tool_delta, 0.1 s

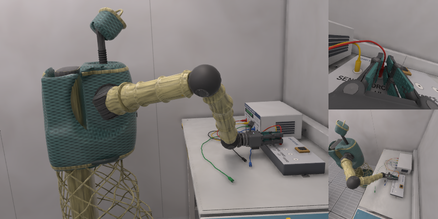R 515 503 1394, 100 -1 0, 0 0 -100, 11. Base. Camera 1441, -1 24 97, 100 5 0

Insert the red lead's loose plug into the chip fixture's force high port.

R491500500500498500489 B500500500
